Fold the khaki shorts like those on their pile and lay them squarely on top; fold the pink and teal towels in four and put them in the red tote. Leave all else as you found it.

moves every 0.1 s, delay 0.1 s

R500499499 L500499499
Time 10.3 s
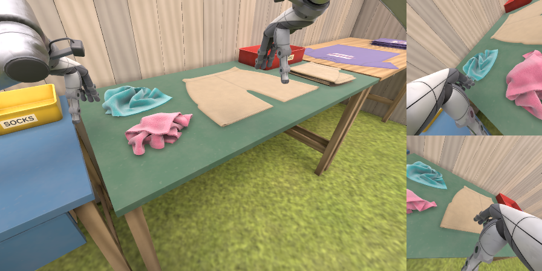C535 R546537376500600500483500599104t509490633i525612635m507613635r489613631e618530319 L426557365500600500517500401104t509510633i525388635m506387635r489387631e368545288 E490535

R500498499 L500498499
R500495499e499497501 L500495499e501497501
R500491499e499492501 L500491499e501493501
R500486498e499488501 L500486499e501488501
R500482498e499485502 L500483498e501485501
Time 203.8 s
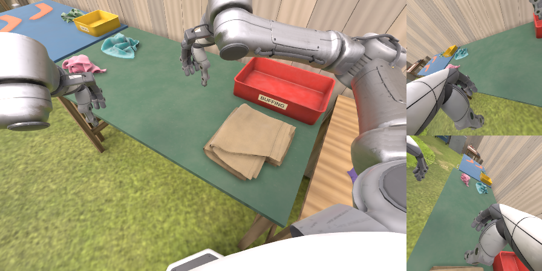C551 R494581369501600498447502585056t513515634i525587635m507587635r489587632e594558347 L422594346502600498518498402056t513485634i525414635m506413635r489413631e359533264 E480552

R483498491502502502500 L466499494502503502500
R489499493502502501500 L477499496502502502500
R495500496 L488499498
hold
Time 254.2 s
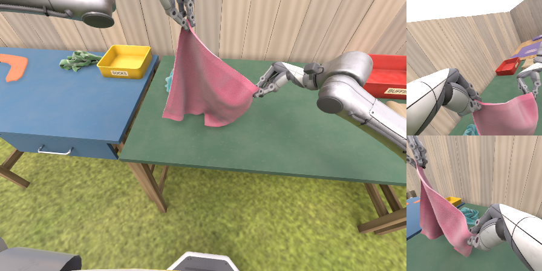C552 R547593371440580505490487599000t517542635i526553635m506554636r489552632e637585281 L492551385537591520441540430000t517459635i525446636m509446637r489449632e381513311 E506552

R506471495504504491500t504535483 L486504492496489499500t505464483
R505471495505504491500t504535483 L488504492497489500500t505464483
R505470495505505491500t504535483 L488505491497489500500t505464483
R504470495504505492500t504535483 L489505491497489499500t505464483
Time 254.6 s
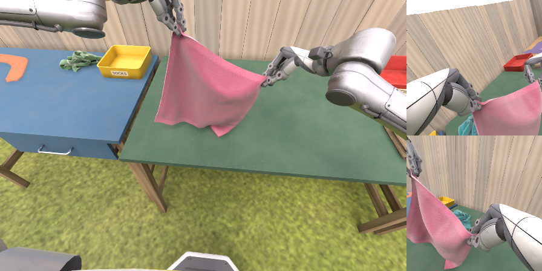C552 R550582370451586514494481598000t517542635i526553635m506554636r489552632e639577283 L486553383534591522454537419000t517459635i525446636m509446637r489449632e377514309 E506552

R503470496504504491500t504535483 L490505491497489499500t505464483
R502469496505504491500t504535483 L491506491497489500500t505464483
R502469496505505491500t504535483 L492506491497489500500t505464483
R501472496504504492500t504535483 L493506492497490499500t505464483
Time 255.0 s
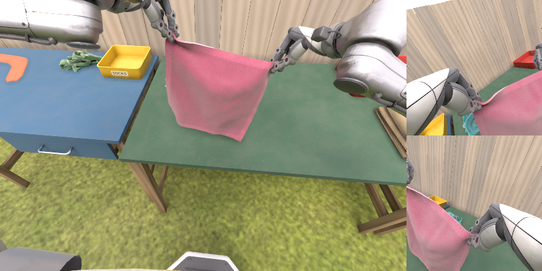C552 R552569369464590523498475597000t517542635i526553635m506554636r489552632e638568288 L482556379532592523468533411000t517459635i525446636m509445637r489449632e376516307 E506552

R501475497503503493500t504535483 L494505492497491499500t505464483
R500480497503503495500t504535483 L496504494498494500500t505464483
R500485497502502496500t504535483 L498502495499496501500t505464483
R500492498501501498500t504535483 L499501497t505464483
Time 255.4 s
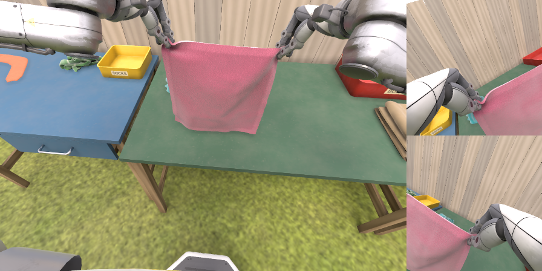C551 R553560368474592529501471596000t517542635i526553635m506554636r489552632e637561292 L480559377530592523479530407000t517459635i525446636m509445637r489449632e376516307 E506552

Rt504535483 L500500498500499500500t505464483
R500499499t504535483 Lt505464483
Rt504535483 Lt505464483
Rt504535483 Lt505464483
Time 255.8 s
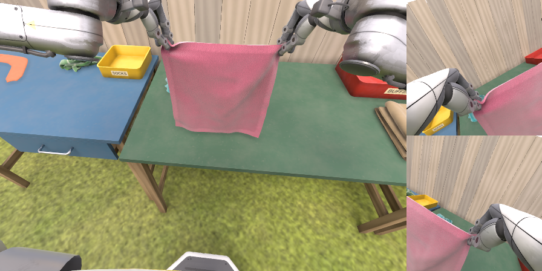C552 R553559368475592529501470595000t517542635i526553635m506554636r489552632e637561292 L479559377530592524480530407000t517459635i525446636m509445637r489449632e375516307 E506552

Rt504535483 Lt505464483
Rt504535483 Lt505464483
Rt504535483 Lt505464483
Rt504535483 Lt505464483
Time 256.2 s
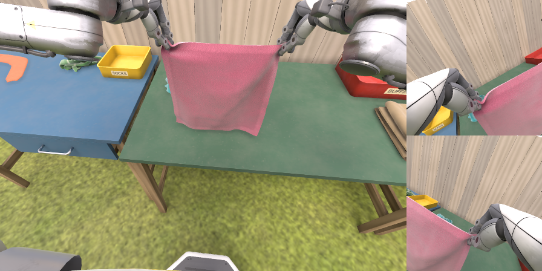C552 R553559368475592529501470595000t517542635i526553635m506554636r489552632e637561293 L479559377530592524480530407000t517459635i525446636m509445637r489449632e376516307 E506552

Rt504535483 Lt505464483
Rt504535483 Lt505464483
Rt504535483 Lt505464483
Rt504535483 Lt505464483
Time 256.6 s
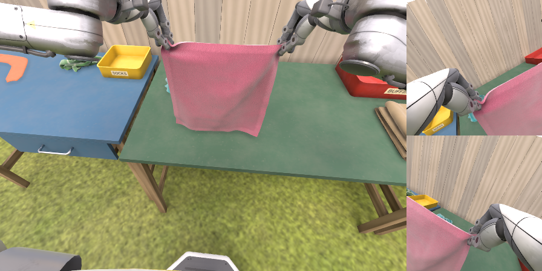C552 R553559368475592529501470595000t517542635i526553635m506554636r489552632e637561293 L479559377530592524480530407000t517459635i525446636m509445637r489449632e376516307 E506552

Rt504535483 Lt505464483
Rt504535483 Lt505464483
Rt504535483 Lt505464483
Rt504535483 Lt505464483
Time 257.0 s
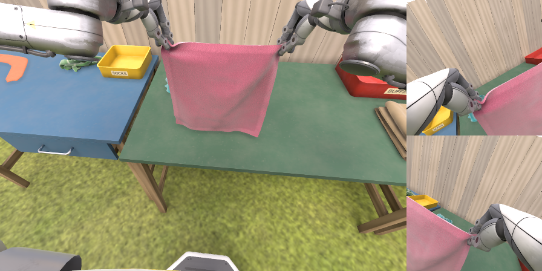C552 R553559368475592529501470595000t517542635i526553635m506554636r489552632e637561292 L479559377530592524480530407000t517459635i525446636m509445637r489449632e376516307 E506552

Rt504535483 Lt505464483
Rt504535483 Lt505464483
Rt504535483 Lt505464483
Rt504535483 Lt505464483
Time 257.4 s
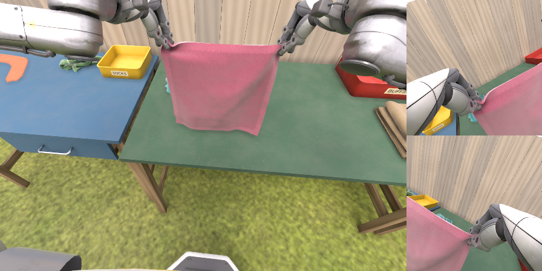C552 R553559368475592529501470595000t517542635i526553635m506554636r489552632e637561293 L479559377530592524480530407000t517459635i525446636m509445637r489449632e376516307 E506552

Rt504535483 Lt505464483
Rt504535483 Lt505464483
Rt504535483 Lt505464483
Rt504535483 Lt505464483
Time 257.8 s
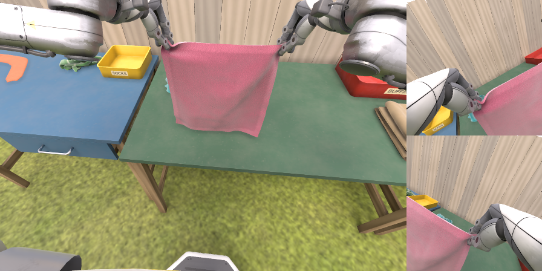C552 R553559368475592529501470595000t517542635i526553635m506554636r489552632e637561293 L479559377530592524480530407000t517459635i525446636m509445637r489449632e376516307 E506552

Rt504535483 Lt505464483
Rt504535483 Lt505464483
Rt504535483 Lt505464483
Rt504535483 Lt505464483
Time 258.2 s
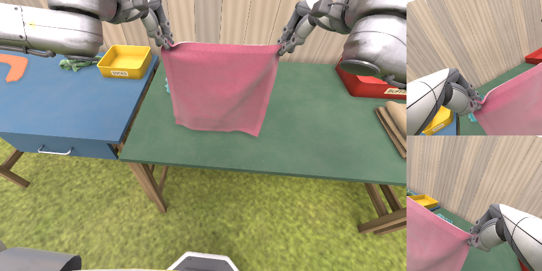C552 R553559368475592529501470595000t517542635i526553635m506554636r489552632e637561293 L479559377530592524480530407000t517459635i525446636m509445637r489449632e376516307 E506552

Rt504535483 Lt505464483
Rt504535483 Lt505464483
Rt504535483 Lt505464483
Rt504535483 Lt505464483
Rt504535483 Lt505464483
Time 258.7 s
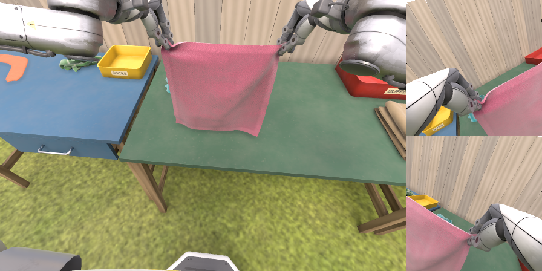C552 R553559368475592529501470595000t517542635i526553635m506554636r489552632e637561293 L479559377530592524480530407000t517459635i525446636m509445637r489449632e376516307 E506552

Rt504535483 Lt505464483
Rt504535483 Lt505464483
Rt504535483 Lt505464483 B501495500
Rt504535483 Lt505464483 B503484500
R502499499t504535483 Lt505464483 B505471501
